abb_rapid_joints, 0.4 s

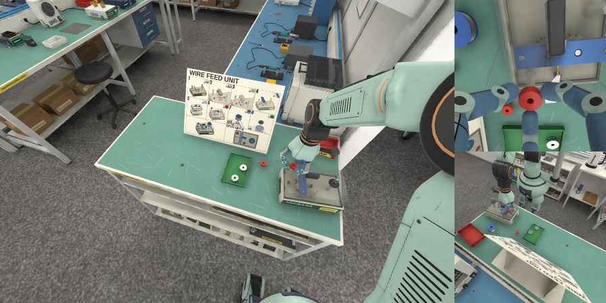R joints -13 24 108 -2 41 -138, 449 107 946, 0 1 -100, -89 46 0, 27, tips 0 -22 146, 19 10 147, -18 10 146. Torso joints 284. Base. Camera 41 232 1525, 55 18 -82, 31 -95 0
MoveAbsJ [-12.9,23.9,107.6,-2.0,41.1,-138.1], vmax, fine, tool0;
g_MoveTo 26.9;
Set_thumb [0.0,-21.9,146.2];
Set_index [18.6,10.2,146.5];
Set_middle [-18.4,10.4,146.2];
Set_torso [284.4];
Set_base [0.0,0.0,0.0];

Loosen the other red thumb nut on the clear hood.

MoveAbsJ [-12.9,24.0,107.4,-2.0,41.5,-83.3], vmax, fine, tool0;
g_MoveTo 31.7;
Set_thumb [0.0,-23.7,146.3];
Set_index [21.1,11.6,146.5];
Set_middle [-20.4,11.1,146.3];
